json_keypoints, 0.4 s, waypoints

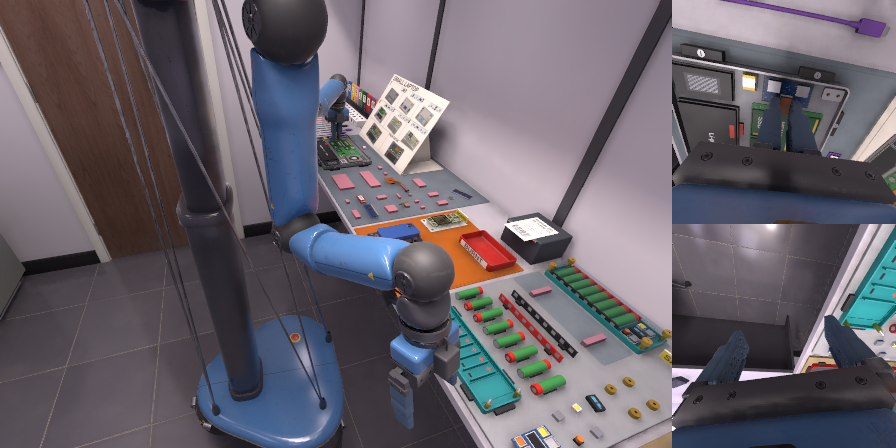R 240 -532 88, 12 -23 -97, 89 46 0, 94. L 351 656 27, 0 0 -100, 99 12 0, 13. Base. Camera 33 -763 602, 18 79 -59, 98 -21 3
{"right": {"points": [226.6, -504.5, 204.5, 189.7, -557.5, 88.4, 291.2, -505.6, 88.5]}, "left": {"points": [350.9, 656.2, 147.4, 366.7, 658.1, 27.3, 334.4, 654.3, 27.4]}, "base": [0.0, 0.0, 0.000]}

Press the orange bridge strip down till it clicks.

{"right": {"points": [226.6, -504.4, 204.5, 189.8, -557.4, 88.4, 291.3, -505.5, 88.5]}, "left": {"points": [351.2, 656.3, 145.2, 365.7, 658.2, 25.2, 335.9, 654.7, 25.2]}, "base": [-0.1, -0.2, 0.000]}
